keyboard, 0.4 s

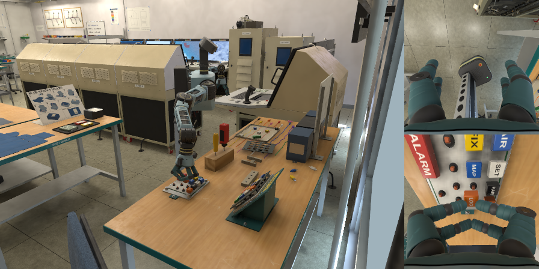R -95 649 1124, -10 98 -17, 85 0 -52, 11, tips 19 -14 109, 19 13 109, -19 5 108, -19 -6 108. L 159 506 2401, 0 100 0, 87 0 -50, 112, tips 19 66 131, 19 -66 131, -19 -66 131, -19 66 131. Base. Camera 703, 0 35 94, 100 1 0

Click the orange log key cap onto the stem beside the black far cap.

R> x11 thumb 0 -4 4 index 0 5 4 middle 0 4 4 ring 0 -4 4
